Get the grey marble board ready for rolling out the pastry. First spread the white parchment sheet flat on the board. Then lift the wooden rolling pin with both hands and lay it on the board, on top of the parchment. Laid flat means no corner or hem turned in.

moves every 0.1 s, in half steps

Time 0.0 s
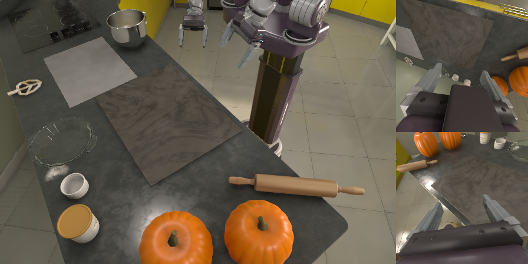C552 R488661499491559420401499510094e501558547 L525626429457590496554522419094e589532470

R502498500500500500495 L502498500500500500497
R496502502 L508504496
R486508504502502498495 L520510488498502498496
R468516508504504498500 L538524472496504496500
R452524514506506496495 L558536458494506494496
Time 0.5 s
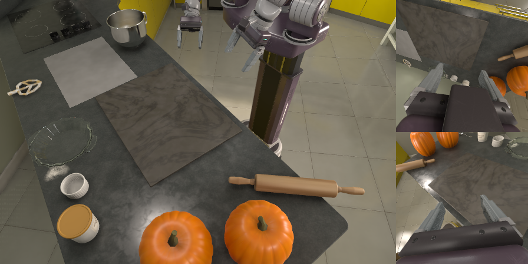C552 R483663500490561421401500512079e498560547 L530629425458591495553520418083e589532468

R436534518508510494500 L576548444492506494500
R422540520508512494495 L590558434492508492496
R418542522510512494500 L598564428490510490500
R416542522510514494493 L600566426488510488496
R416544524512516494500 L602566426488510486500
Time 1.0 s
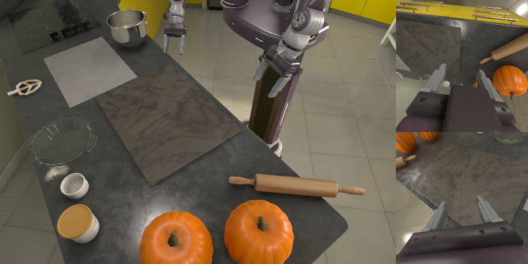C552 R464673505487566426402505521067e487568549 L551643409463593492547511413075e588536454

R416544524512516494494 L602566426488512486495
R414544524512516496500 L602566426488512486500
R414544524512516496492 L600566426488512486494
R416544524512518494500 L600566426488512484500
R416542526514520494491 L600566428488514484494
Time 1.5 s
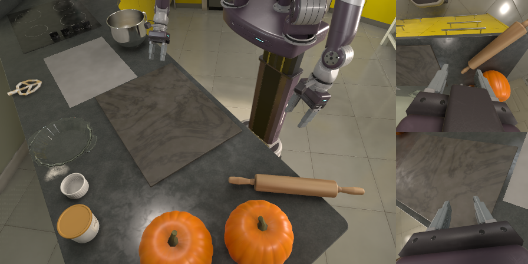C552 R441685511482574435407508535053e476578550 L577661389473595487537498407064e595547433

R416542526514522494500 L602566426486514482500
R416544526514522494500 L602566426486516482500
R416544526516524494500 L600566426486518480500
R414544526516526494500 L598566426486518478500
R414544526518532494500 L598568424484522474500
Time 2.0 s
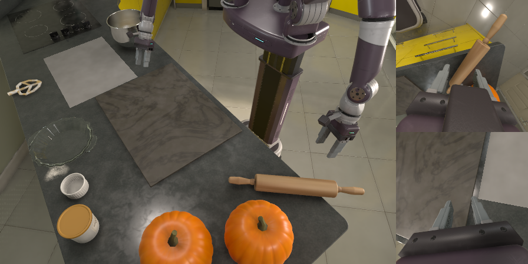C552 R416699518476584451418509556044e467590548 L606681367487597479519482403058e606564416

R416544526520536496497 L598570424484524472500
R424540524520536496500 L590566430484526470500
R436534522518536496500 L576560440486524470500
R452526518516530498500 L556546454488520476500
R466518512512520500500 L536530470490514482500
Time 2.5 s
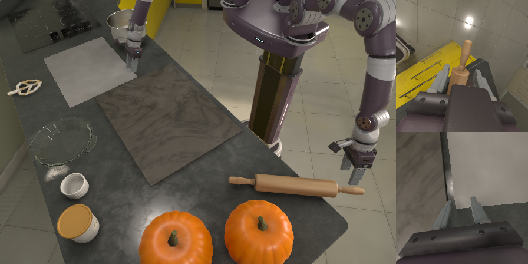C552 R400708523469591473438502578041e461601544 L626696351504595470493470405058e614583406

R482508508506512502500 L522516484494508488500
R494502504
hold
hold
hold
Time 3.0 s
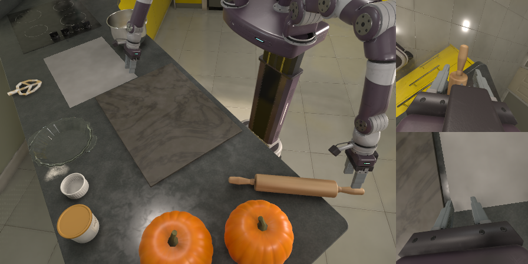C552 R398709523467591476441500581041e460603543 L627698350507595469490469405058e614585405

hold
hold
R502496504 L502496504
hold
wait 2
R500500502
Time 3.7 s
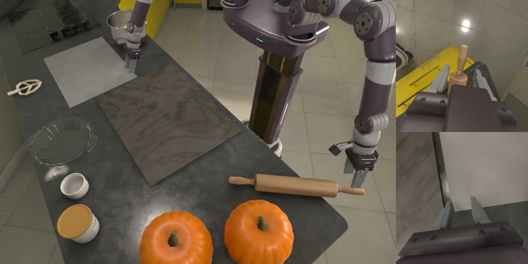C552 R398709524467591476441500581041e460602543 L627698350507595468490469405058e614585405

R500504502
R502510502
R502520502
R500524502
R500522504
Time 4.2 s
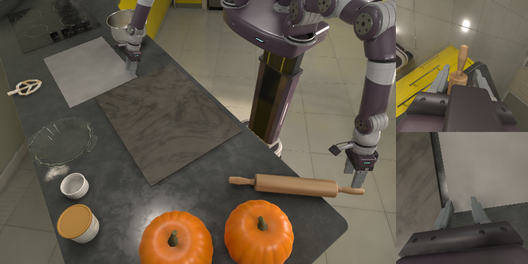C552 R398712524467591476441500581041e460606543 L627698350507595468489469405058e614585405

R500514504
R500506502
hold
hold
hold
R502500502
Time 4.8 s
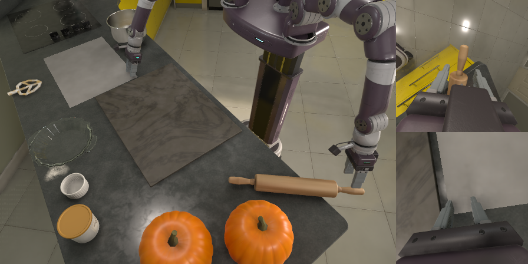C552 R398715524467591476441500581041e460608543 L627698350507595468490469405058e614585405

R502504502
R502508502
R500508502
R500506502
R502508502
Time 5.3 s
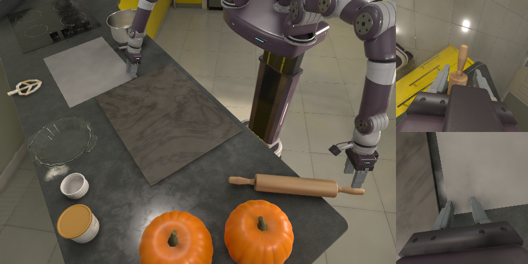C552 R398716524467591476441500581041e460610543 L627698350507595468490469405058e614585405

hold
hold
hold
hold
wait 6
R500508506500502498500
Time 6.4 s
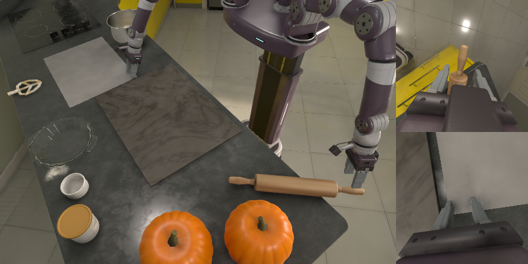C552 R398716524467591476441500581041e460610543 L628698350507595468490469405058e614585405

R496508512500508500500
R492508520500512500500
R490508524500512498500
R490508520500510498500
hold
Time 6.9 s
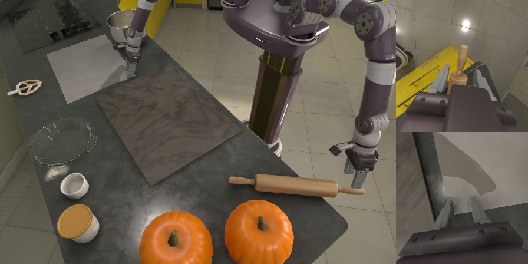C552 R395716527465591479448500586041e459611544 L628698350507595468490469405058e614585405

R500508506500502500495
hold
R504508504500502500494
hold
R504510504500500498494
